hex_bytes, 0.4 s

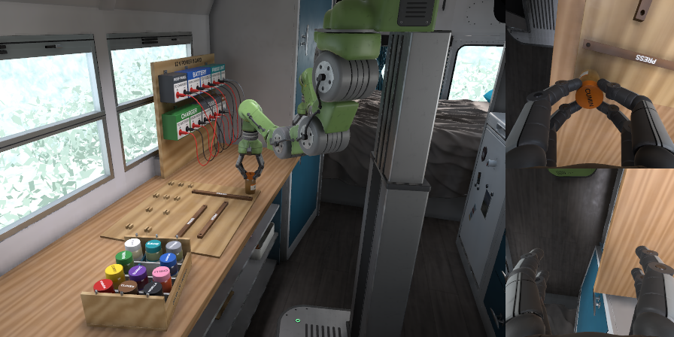R 252 465 1634, 0 100 0, -99 0 12, 126, tips 18 -74 147, 18 74 147, -18 74 147, -18 -74 147. L -8 546 1327, 0 100 1, -100 0 8, 20, tips 19 17 146, 18 -19 146, -18 -18 146, -18 18 147. Base. Camera 634, 0 37 93, 100 0 0

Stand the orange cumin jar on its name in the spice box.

800800800800800800000800800800800800800800800800800800800811812718800800800FA48027927CD80088C7B880088D7C48007747B8800800800
